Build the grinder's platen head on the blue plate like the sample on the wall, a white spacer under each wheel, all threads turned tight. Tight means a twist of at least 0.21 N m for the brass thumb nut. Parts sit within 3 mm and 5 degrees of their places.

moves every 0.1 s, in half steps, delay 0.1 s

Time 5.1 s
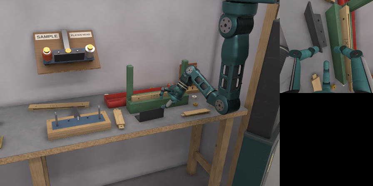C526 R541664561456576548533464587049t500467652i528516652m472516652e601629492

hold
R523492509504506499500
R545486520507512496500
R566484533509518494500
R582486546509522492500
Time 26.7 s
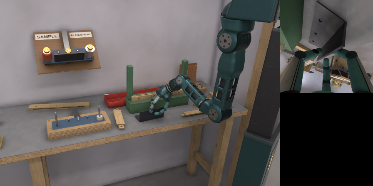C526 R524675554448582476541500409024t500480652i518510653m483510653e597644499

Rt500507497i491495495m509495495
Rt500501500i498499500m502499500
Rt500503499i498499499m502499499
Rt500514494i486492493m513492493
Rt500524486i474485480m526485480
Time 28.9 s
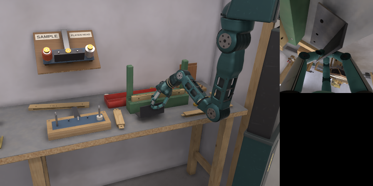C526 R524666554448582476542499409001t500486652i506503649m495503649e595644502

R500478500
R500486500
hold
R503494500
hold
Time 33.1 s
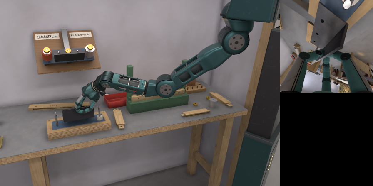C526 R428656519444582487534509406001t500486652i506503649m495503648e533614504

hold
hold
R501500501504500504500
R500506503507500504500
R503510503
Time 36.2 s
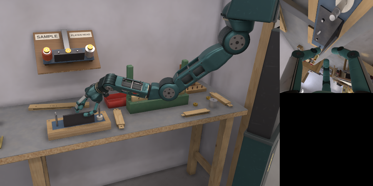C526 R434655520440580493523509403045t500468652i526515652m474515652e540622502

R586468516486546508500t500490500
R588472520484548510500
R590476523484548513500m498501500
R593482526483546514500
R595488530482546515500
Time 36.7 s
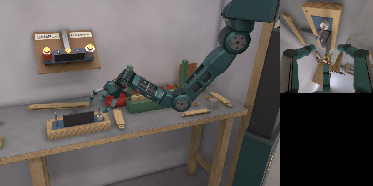C526 R458647525432573510480496402071t500456652i538522652m462522652e555633500

R596494534482548515500
R595500539480546517500
R596508543479546518500
R595516547477546517500
R592522550479544515500
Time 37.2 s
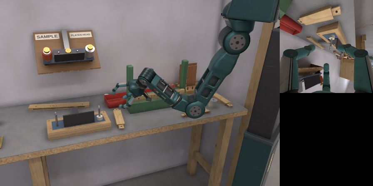C526 R484647536429565527444472422071t500456652i538522652m462522652e572641501

R590526548479542515500
R589528550479544518500
R586528550479544518500
R585530551477544517500
R582528551476544518500
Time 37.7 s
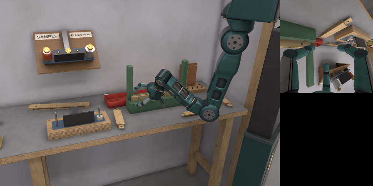C526 R509654550433560543426448458071t500456652i538522652m462522652e590644501

R580526550477544520500
R579524546477546520500
R576520543477548520500
R573516543479548521500
R572512541480548523500
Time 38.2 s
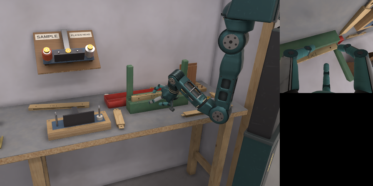C526 R531660563443559557430429504071t500456652i538522652m462522652e600644497

R571508537480548523500
R569504536480550525500
R568504534482550527500
R566502533483550525500
R566498533484550527500
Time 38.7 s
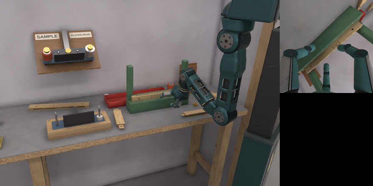C526 R550662573459559569461420545071t500456652i538522652m462522652e601644493

R565498531486548528500
R566498530487548527500
R566496530489550528500
R568496531490550530500
R569498530490550530500
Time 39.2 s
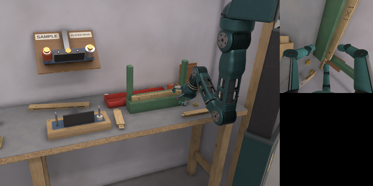C526 R569661582477560577509423563071t500456652i538522652m462522652e599644493

R572498530489550528500
R572496530491550528500
R575498530491550528500
R575500530491550528500
R576500531493550527500
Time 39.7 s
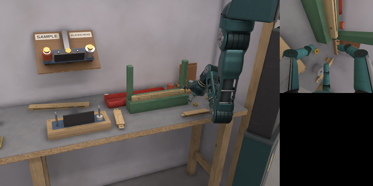C526 R590661590497563577557438553071t500456652i538522652m462522652e598644498

R579502531493550524500
R579504531494552523500
R579504531496552521500
R576506529497548520500
R568506526499542516500
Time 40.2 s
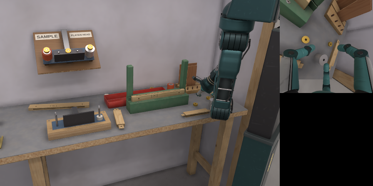C526 R612662599517569570588457521071t500456652i538522652m462522652e600644506

R556508520500536511500
R540510514499526507500
R525510509499516504500
R510508504
R500506500
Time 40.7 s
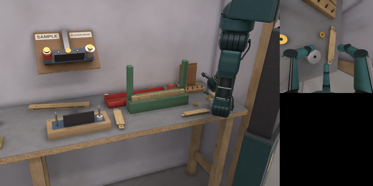C526 R624665603528572563594465498071t500456652i538522652m462522652e602644510

hold
hold
R500500500
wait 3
R497502500
hold
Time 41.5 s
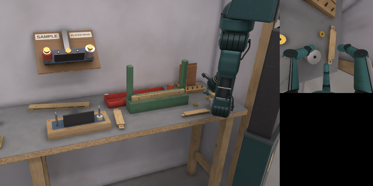C526 R624665603528572563594465498071t500456652i538522652m462522652e602644509

R499502499
hold
hold
R500514494
R497530489500502500500
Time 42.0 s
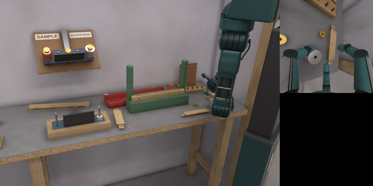C526 R624667602528572563594465498071t500456652i538522652m462522652e602644508

R499536490
R497536494
R499530499
R500522500t500503500i498499500m502499500
R500514500t500508500i493496500m507496500
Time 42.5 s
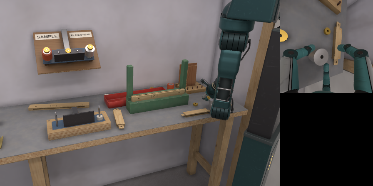C526 R624675601529572563594465497071t500456652i538522652m462522652e600644504

R500510500t500512500i490494500m510494500
Rt500511500i490494500m510494500
Rt500506498i492496498m508495498
Rt500516494i482490492m520488491
Rt500526488i473484484m532481482
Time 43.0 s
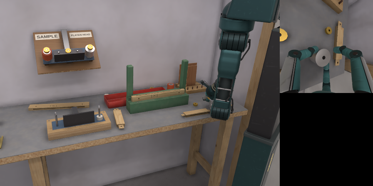C526 R624677601529572563594465497047t500466652i523513650m470517652e600644504

Rt500527488i476486485m533481481
Rt500531487i484491491m536479480
Rt500529488i496498500m534480481
Rt500526490i503502506m532482484
Rt500523491i507504507m529483486
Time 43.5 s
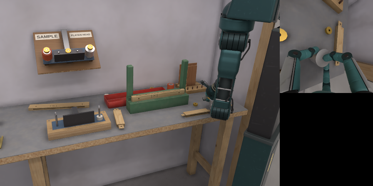C526 R624677601529572563594465497028t500467652i500500638m470517652e600644504

Rt500520493i508505507m525485489
R500500500t500517494i506504503m522487491
R500498500t500516495i507504503m520489492
R499492499t500515496i506504503m519489493
R499482499t500516495i504502502m520489493
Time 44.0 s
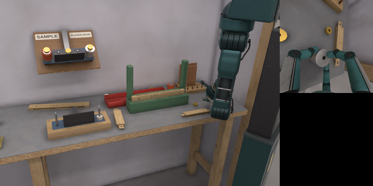C526 R624676601529572563594465497037t500466652i511506645m470517652e600644504

R500474500t500517494i501500500m521488492
R500470500
R500466500
R500468500
R500476500
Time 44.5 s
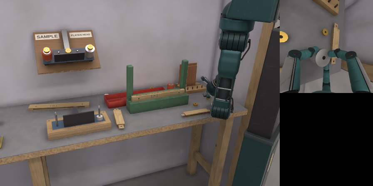C526 R624668601529572563594465497037t500467652i511507645m470517652e601644506

R499484499
hold
hold
hold
R480490491500492503500
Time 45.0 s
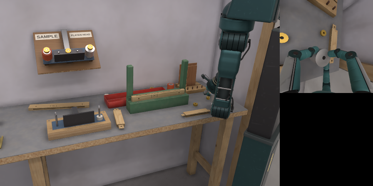C526 R623667601529572563594465497037t500467652i511507645m470517652e601644507

R455482483500484506500
R429478474500478506500
R412478469500472506500
R400476464501466507500
R394476464500464508500
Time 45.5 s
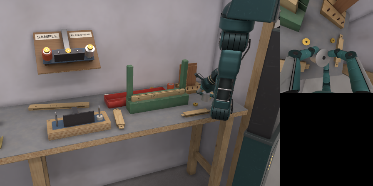C526 R603661594510573568594470518037t500467652i511507645m470517652e599644502

R391476464503464508500
R390476463503462508500
R390478463503462508500
R391478464501464507500
R391478464501464507500
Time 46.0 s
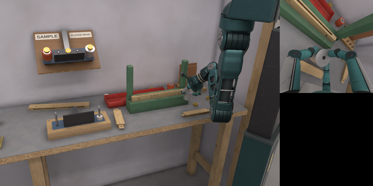C526 R572655584482571568584475548037t500467652i511507645m470517652e598644497

R390478466500464506500
R390478466497466506500
R390476466496464507500
R390478466496464504500
R390478466497464503500
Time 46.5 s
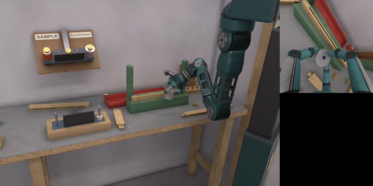C526 R541649574458571556565480574037t500467652i511507645m470517652e596644505

R388480464499464501500
R388480461500464500500t500517494i499499500m522488491
R388482459501464499500
R390482457503464497500
R388482456506466497500
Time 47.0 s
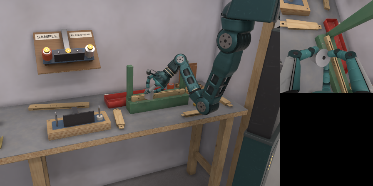C526 R511645563443572540537478591037t500467652i511506645m470517652e583641516

R390484454506468497500t500516495i501500500m521489492
R391486453504468496500m521489493
R390486451504468496500i502501501m520490493
R390486451506468497500
R393486452506470497500t500515495m520490492
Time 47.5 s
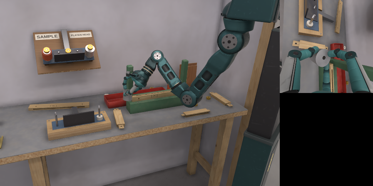C526 R480641549436572526507472596038t500467652i512507646m470517652e563634522

R394488453507470499500i501501501m520490493
R397490453507470499500t500514496m519490493
R411492459507474499500m519490493
R425492464506478500500m519491493
R445498476504484501500i501501500m519491493
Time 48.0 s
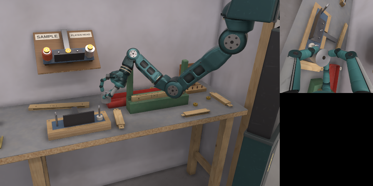C526 R454640537432572513483467593039t500467653i513507647m470517652e544622522

R462500484503490500500t500513496i502501501m518491494
R483504491i502501501m517492494
R496504499500498500500m517492494
R501504501m518492494
Rm518491494
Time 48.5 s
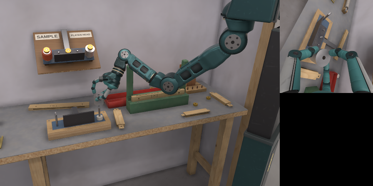C526 R449641534432572511478466591040t500467653i515508648m470517652e541618522

Rm518491494
Rm518491494
Rm518492494
R501504504m518492494
R500512506501500501500m518492494
R501516504m518492494
R501514501m518492494
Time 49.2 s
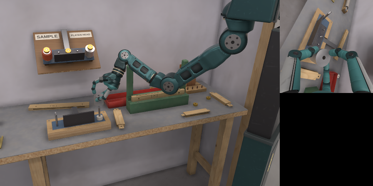C526 R448643535431572511478465591040t500466653i515508648m470517652e541619522

R501512501m518492494
R500512500m518492494
R501510499m518492494
R501506499m518492494
R500502500m518492494
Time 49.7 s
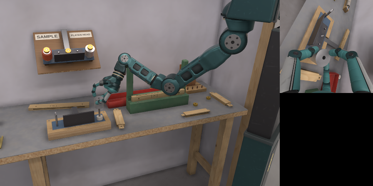C526 R449647535431572511478465591040t500466653i515508648m470517652e542620521

Rm518492494
Rm518492494
Rm518492494
Rm518492494
Rm518492494
R503504500m519492494
R503518500m519492494
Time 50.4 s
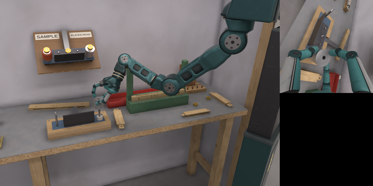C526 R448647535431572511478465591040t500466653i515508648m470517652e542620521

R503530500m519492494
R501534499m518492494
R500538500m518492494
R501540499m518492494
R503534500m518492494
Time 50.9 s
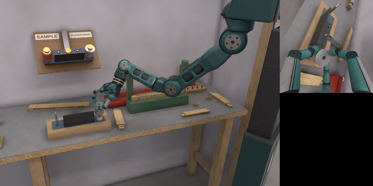C526 R449657535431572511478465591040t500466653i515508648m470517653e544622520

R503520500m518492494
R501512501t500507498m509496497
R500506500t500501500m500500501
Rt500499500i501501500m499500500
R501502499t500499500i502501500m499501500
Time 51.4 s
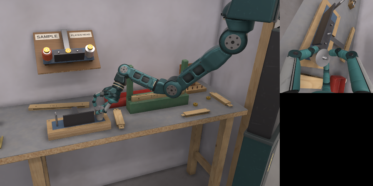C526 R448660535431572511478465591042t500465653i515509648m468518653e545623520

Rt500498499i503501500m499501499
Rt500498500i503502501m498501500
Rt500491500i514508503m493504500
Rt500491500i518511504m492505500
Rt500494500i517510503m495503500
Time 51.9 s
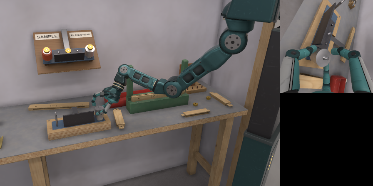C526 R449661535431572511478465591062t500457653i527516651m462522653e545623520

Rt500499500m499501500
R501498501i505503501
R504480501500502500500
R508460503497504500500t500502500i499499501m502499500
R531456511490514501500t500508500i493496500m506496500
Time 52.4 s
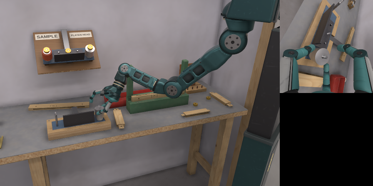C526 R450657536432572512479466592071t500456653i537521653m461522653e545623520

R559462523483526503500t500513500i489494500m511494500
R579470529479534504500t500512500i490494500m511494500
R589472533477540506500t500506500i495497500m505497500
R595472536476542507500
R595474536476542510500t500505498i494497498m506497498
